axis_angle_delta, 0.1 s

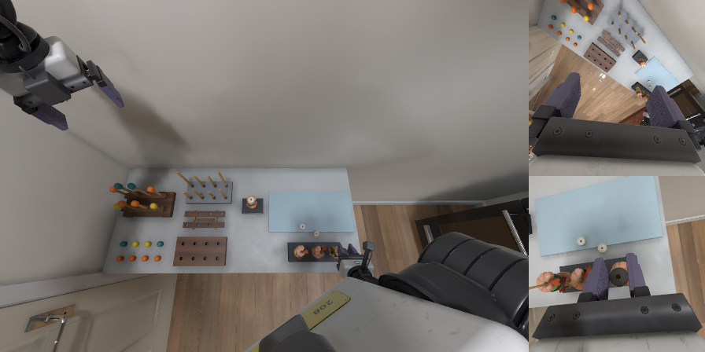R 62 -283 179, 58 -34 -74, -50 -87 0, 27. L 593 134 637, 0 0 -100, 0 -100 0, 94. Base. Head -30 69. Camera 208 -28 926, 31 -18 -93, -50 -86 0

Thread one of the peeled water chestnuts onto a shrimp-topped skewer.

right position: 0.1 0.0 -2.0; rotation: 0.08 0.93 0.36 0.1; gripper: 2.6
left position: 0.0 0.0 0.0
base: 0.0 0.0 0.0
